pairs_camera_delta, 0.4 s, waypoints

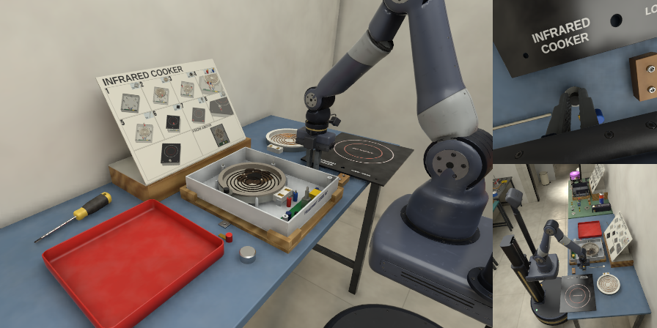R 213 8 988, 0 90 44, 78 27 -56, 14. Base. Camera 466, 0 -89 -45

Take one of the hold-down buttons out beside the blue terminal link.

position x=+0 y=+9 z=+4 rotation rx=+0.1 ry=+0.0 rz=+0.1 grip=+12 | base forward=+0 left=+0 turn_left=+0.0
